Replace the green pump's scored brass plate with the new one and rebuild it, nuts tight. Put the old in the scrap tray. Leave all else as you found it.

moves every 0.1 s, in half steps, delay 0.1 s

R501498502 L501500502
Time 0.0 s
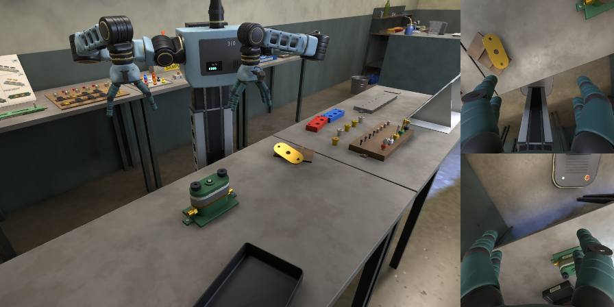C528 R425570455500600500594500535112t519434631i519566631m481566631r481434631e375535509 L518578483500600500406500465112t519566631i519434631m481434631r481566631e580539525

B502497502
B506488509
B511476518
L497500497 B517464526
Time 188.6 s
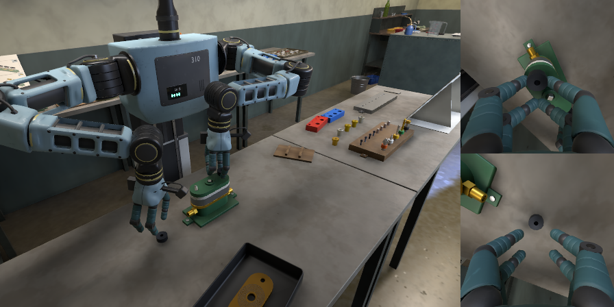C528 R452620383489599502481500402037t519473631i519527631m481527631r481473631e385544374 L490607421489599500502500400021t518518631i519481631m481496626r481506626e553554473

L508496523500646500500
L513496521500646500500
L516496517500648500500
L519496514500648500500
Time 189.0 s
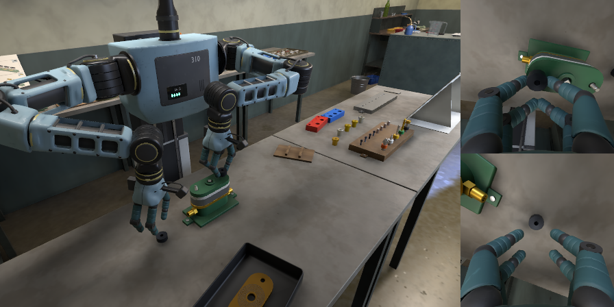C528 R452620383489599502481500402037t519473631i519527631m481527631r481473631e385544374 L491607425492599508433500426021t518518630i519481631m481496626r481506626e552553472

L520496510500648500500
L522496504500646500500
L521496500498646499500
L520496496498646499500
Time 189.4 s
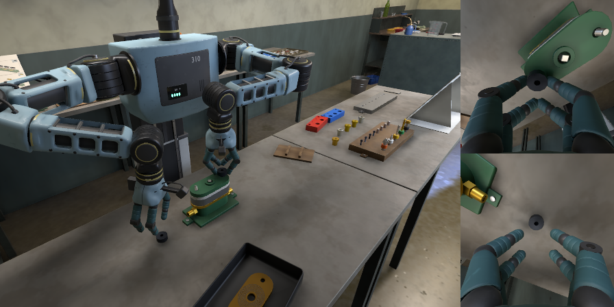C528 R452620383489599502481500402037t519473631i519527631m481527631r481473631e385544374 L495607426502599511401500515021t518518630i519481631m481496626r481506626e552550471

L517496491498648499500
L514496488500648500500
L511496485500648500500
L508496481500646500500
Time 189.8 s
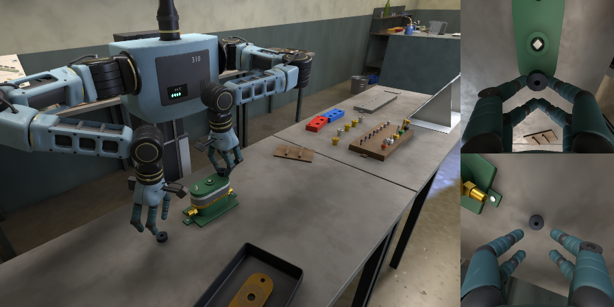C528 R452620383489599502481500402037t519473631i519527631m481527631r481473631e385544374 L499607424510599506449500586021t518518630i519481631m481496626r481506626e551547470

L502496480500646500500
L498496480500646500500
L493496481500640500500t501482493i500528487m500515491r500485492
L493496488499606502500t500494498i500510497m500505498r500495498
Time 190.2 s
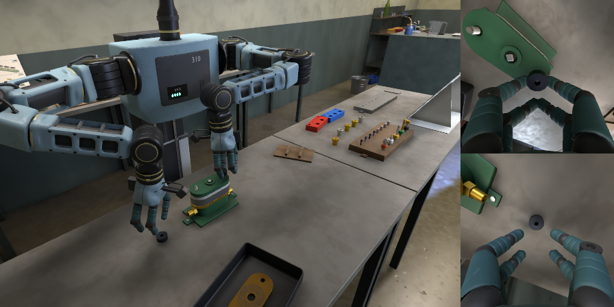C528 R452620383489599502481500402037t519473631i519527631m481527631r481473631e385544374 L499607421512599498522499598021t518518631i519481631m481496626r481506626e551545470

L494496494499566502500t500501500i500499500m500499500r500501500
L496496501498522501500t500503500i500497500m500497500r500503500
L499496504498490499500t500504500i500495500m500495500r500505500
L503498511500442500500t500507499i500493499m500486502r500512502
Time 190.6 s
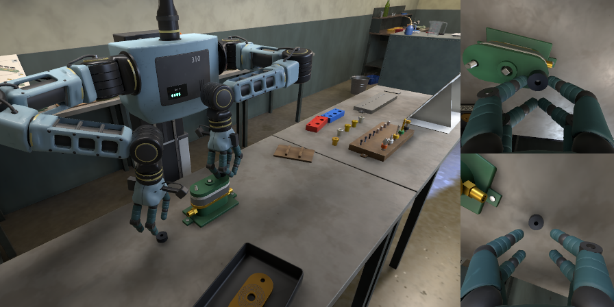C528 R452620383489599502481500402037t519473631i519527631m481527631r481473631e385544374 L498607419510599494555500584028t518522631i519478631m481493627r481510627e552544471

L505500516500398500500t500506500i500496500m500484504r500513504
L504500522500368500500t500502500m500486503r500512503
L501500523498358499500m500491502r500508502
L497500524500356500500m500495501r500505501
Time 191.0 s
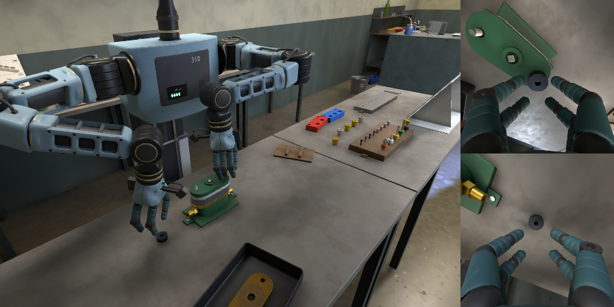C528 R452620382489599502481500402037t519473631i519527631m481527631r481473631e385544374 L499607422511599501490500600036t518527631i519474631m481478630r481522630e551545470

L493500523498354499500m500497501
L488498519500354500500
L485498516498354499500
L481500513500354500500m500499500
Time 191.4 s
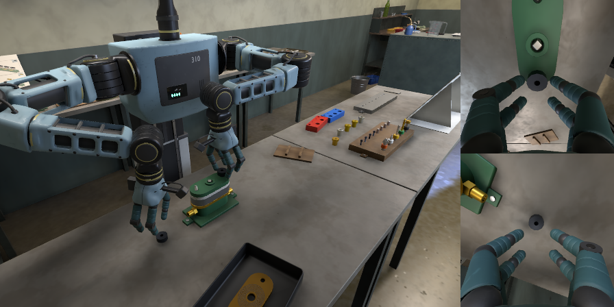C528 R452620383489599502481500402037t519473631i519527631m481527631r481473631e385544374 L497607425507599509418500557036t518526631i519474631m481475631r481525631e551548470

L481500509498354499500
L480500504498354499500
L481498501498356499500
L480498496500356500500
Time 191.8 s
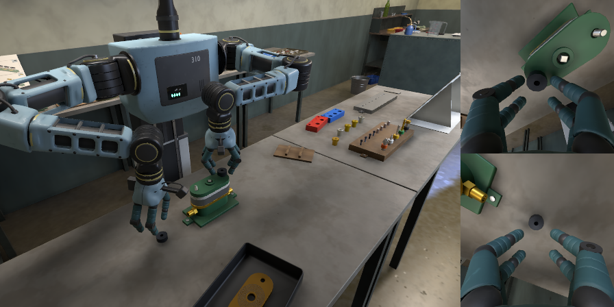C528 R452620383489599502481500402037t519473631i519527631m481527631r481473631e385544374 L493607426498599510403501474036t518526631i519474631m481475631r481525631e552550471

L483498493499356502500e502522507
L485500489499354502500
L490500486498354499500
L493500483498354499500
